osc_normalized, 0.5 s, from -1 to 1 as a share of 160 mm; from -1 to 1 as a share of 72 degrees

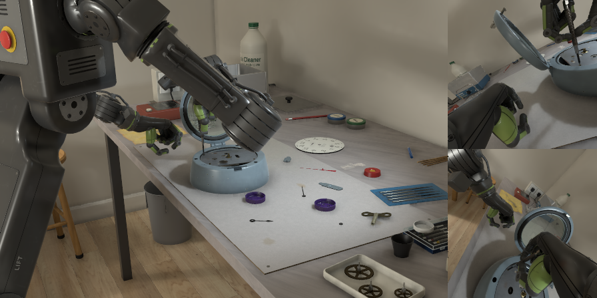R 416 -76 117, 6 5 -100, 72 69 8, 0, tips 16 36 106, 19 53 108, 6 45 62, -10 43 56, -22 42 50. L 449 78 26, 22 -29 -93, -91 29 -31, 3, tips 17 -34 107, 18 -60 107, 6 -43 74, -10 -40 66, -21 -39 59. Base. Camera -620 -997 554, 73 60 -33, 62 -78 -4

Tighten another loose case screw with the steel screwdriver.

[0.000, -0.028, 0.006, -0.008, 0.002, -0.715, 0.99, 0.000, 0.000, 0.000, 0.000, 0.000, 0.000, 0.000, 0.000, 0.000, 0.000, 0.000, 0.000, 0.000, 0.000, 0.000, 0.000, 0.003, 0.000, 0.000, 0.000, 0.000, 0.94, 0.000, 0.000, 0.000, 0.000, 0.000, 0.000, 0.000, 0.000, 0.000, 0.000, 0.000, 0.000, 0.000, 0.000, 0.000, 0.000, 0.000, 0.000]
